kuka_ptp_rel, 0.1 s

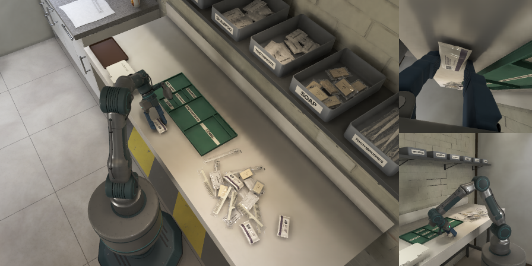R joints -50 20 108 -29 83 151, 371 220 19, 9 -66 -75, 100 5 7, 50. Torso joints 18. Base. Camera -77 -768 1422, 33 48 -81, 83 -56 0

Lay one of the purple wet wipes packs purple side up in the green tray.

GRIP(22.0)
